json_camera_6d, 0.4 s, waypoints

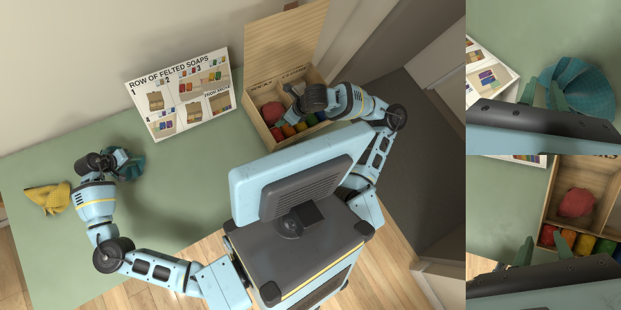R 194 -139 948, -33 20 92, 57 -73 37, 40. L -410 22 1004, 37 -6 93, -73 60 33, 28. Base. Camera 1868, 10 -30 -95
{"right": {"position": [0.194, -0.139, 0.948], "rotation": [-0.748, -0.651, -0.130, 0.573, -0.732, 0.368], "gripper": 0.040}, "left": {"position": [-0.410, 0.022, 1.004], "rotation": [0.571, 0.801, -0.180, -0.732, 0.596, 0.332], "gripper": 0.028}, "base": [0.000, 0.000, 0.000]}

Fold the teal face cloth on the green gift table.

{"right": {"position": [0.194, -0.139, 0.948], "rotation": [-0.748, -0.651, -0.130, 0.573, -0.732, 0.369], "gripper": 0.040}, "left": {"position": [-0.407, 0.020, 1.008], "rotation": [0.571, 0.800, -0.182, -0.721, 0.595, 0.355], "gripper": 0.028}, "base": [0.000, 0.000, 0.000]}
